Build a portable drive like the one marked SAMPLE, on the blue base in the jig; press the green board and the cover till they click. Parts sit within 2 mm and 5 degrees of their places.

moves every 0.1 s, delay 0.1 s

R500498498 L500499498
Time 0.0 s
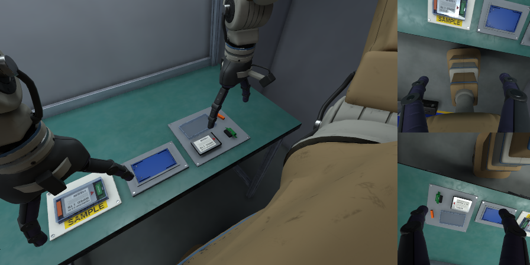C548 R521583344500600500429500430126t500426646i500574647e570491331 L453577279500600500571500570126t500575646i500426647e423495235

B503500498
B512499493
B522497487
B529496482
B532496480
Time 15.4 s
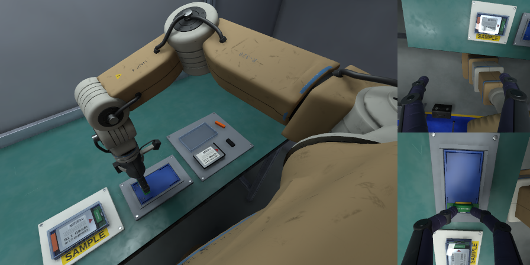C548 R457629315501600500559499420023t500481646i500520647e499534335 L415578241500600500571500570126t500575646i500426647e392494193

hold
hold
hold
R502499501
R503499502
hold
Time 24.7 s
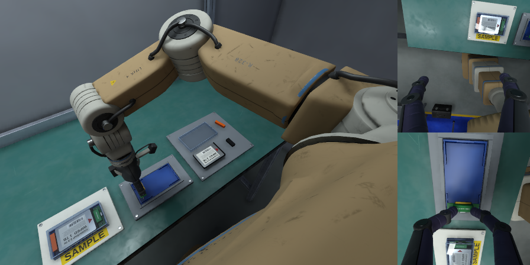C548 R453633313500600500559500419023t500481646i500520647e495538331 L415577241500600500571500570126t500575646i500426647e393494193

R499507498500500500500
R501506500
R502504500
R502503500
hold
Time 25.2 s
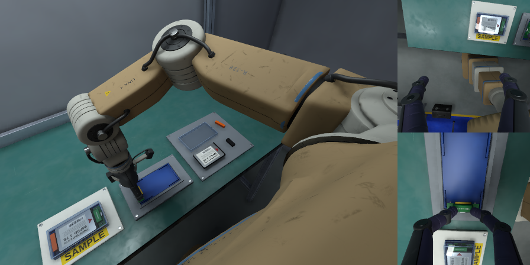C548 R452636312501600500560500420023t500481646i500520646e494540331 L415577241500600500571500570126t500575646i500426647e392494193

R501504500
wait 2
R502501499
R502499499
R502496500
R502493500
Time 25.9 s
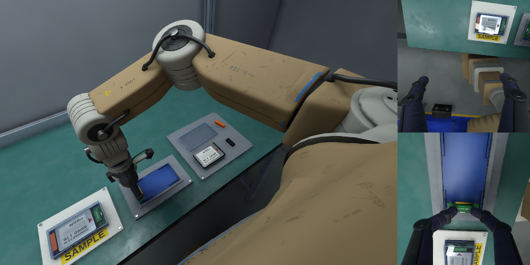C548 R452635312501600500560500420023t500481646i500520647e495539330 L415577241500600500571500570126t500575646i500426647e393494193

R502491499
R502491500
R505490503
R509488505
R512489508e509489509
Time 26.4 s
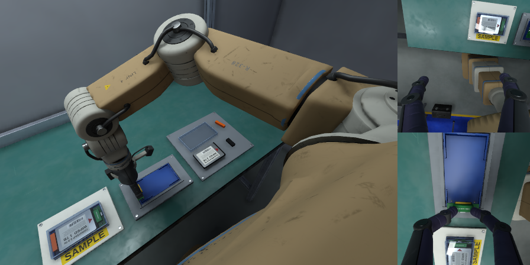C548 R453631313500600500560500420023t500481646i500520647e497536333 L415577241500600500571500570126t500575646i500426647e393494193

R514493509
R510497505
R504498502
hold
hold
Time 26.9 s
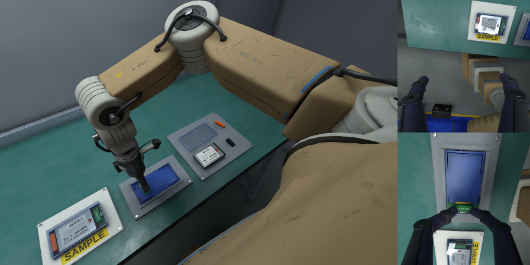C548 R457629316500600500560500420023t500481646i500520647e500534335 L415577241500600500571500570126t500575646i500426647e392494193

R496503496
R491508492
R489510491
R490509492
R494508495
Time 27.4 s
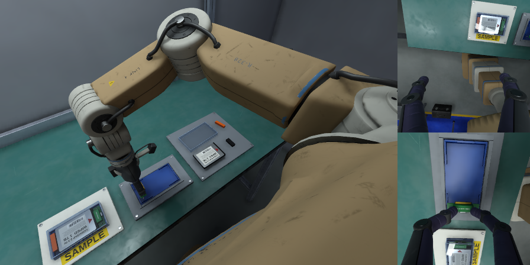C548 R452633313501600500560499420023t500481646i500520647e495537331 L415577241500600500571500570126t500575646i500426647e393494193

R499507498
R502505499500500501500
R502504500
R502503500
R502504500
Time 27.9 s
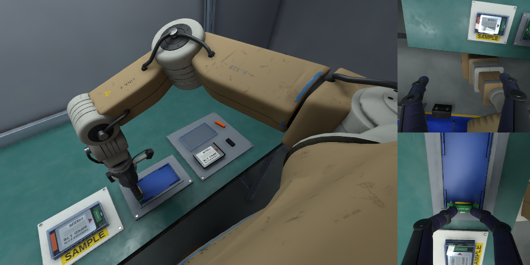C548 R451636312500600500559500420023t500481646i500519646e494539330 L415577241500600500571500570126t500575646i500426647e392494193

hold
hold
R502501500
R502499500
R502496500
R502493500
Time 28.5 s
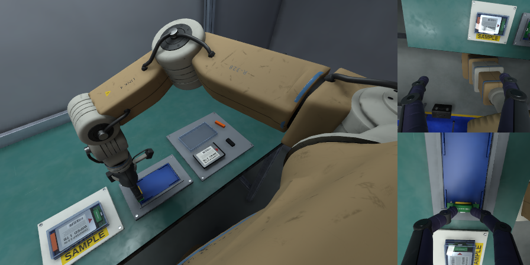C548 R451635312500600500559500420023t500481646i500520647e495539330 L415577241500600500571500570126t500575646i500426647e393494193

R502491499
R502491500
R506490502
R510489505
R513490508
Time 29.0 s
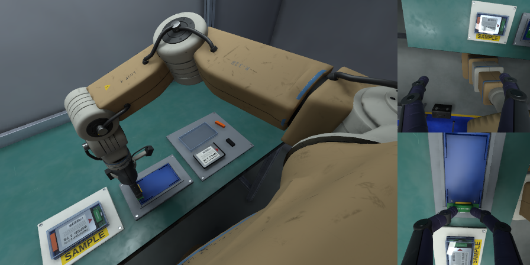C548 R453631313500600500559500420023t500481646i500520647e497536333 L415577241500600500571500570126t500575646i500426647e393494193

R514493509
R510496505
hold
hold
hold
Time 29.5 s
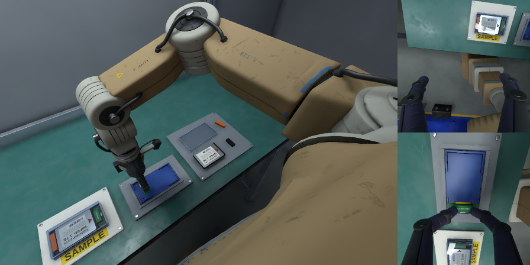C548 R457629316500600500559500420023t500481646i500520647e500534335 L415577241500600500571500570126t500575646i500426647e392494192

hold
R496503496
R491508492
R490509491
R491508492
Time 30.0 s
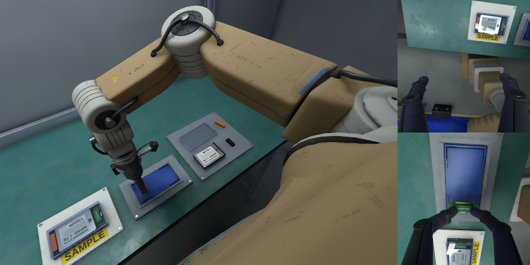C548 R454632314500600500560500420023t500481646i500520647e496537332 L415577241500600500571500570126t500575646i500426647e392494193

R495508495
R500507498
R502505500
R501504500
R501503500
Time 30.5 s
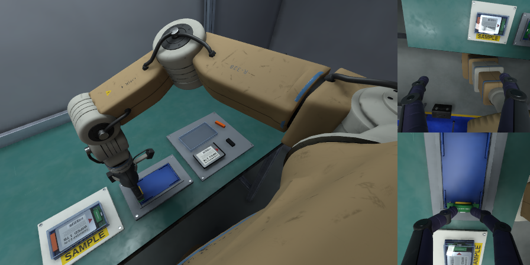C548 R452636312500600500559500420023t500481646i500520647e495539331 L415577241500600500571500570126t500575646i500426647e392494193

R501503500
R501504500
hold
hold
R501501499
R501498499
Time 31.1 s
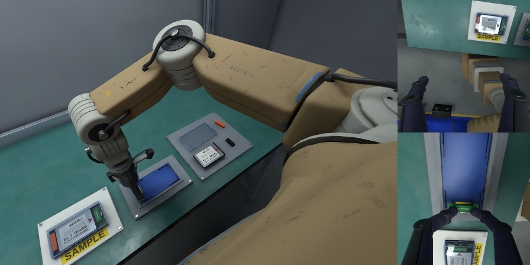C548 R452636312500600500559500420023t500481646i500520646e494540331 L415577241500600500571500570126t500575646i500426647e392494193

R501496499
R502493500
R502491500
R503491500
R506490503
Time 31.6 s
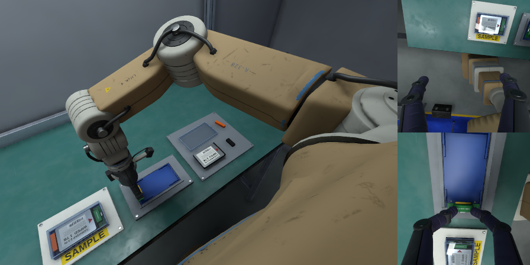C548 R452632312500600500560500420023t500481646i500520647e495538331 L415577241500600500571500570126t500575646i500426647e392494193

R509488506
R512490508
R513493509
R510496506
hold
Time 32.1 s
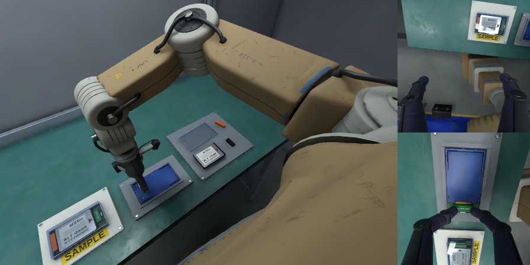C548 R457629316500600500559500420023t500481646i500520647e500535336 L415577241500600500571500570126t500575646i500426647e392494192

hold
hold
hold
R498503497
R494508495500501500500
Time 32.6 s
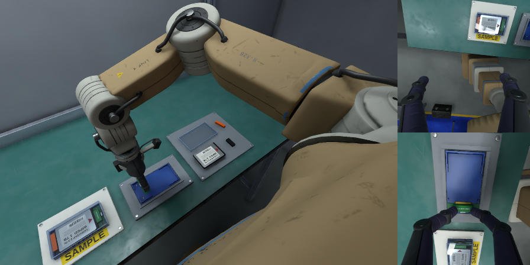C548 R456630316500600500559500420023t500481646i500520647e499535335 L415577241500600500571500570126t500575646i500426647e392494193

R493510494
R494509494
R497508496500500501500
R500507498
R501505500
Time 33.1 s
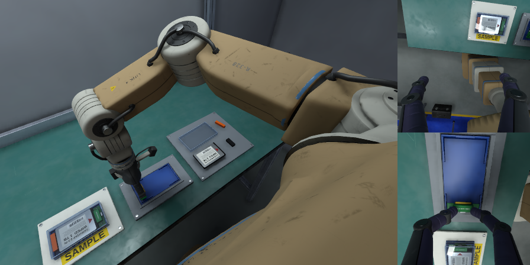C548 R453635313500600500559500419023t500481646i500520647e497539333 L415577241500600500571500570126t500575646i500426647e393494193

R502504500
R502502500
R501501500
hold
hold
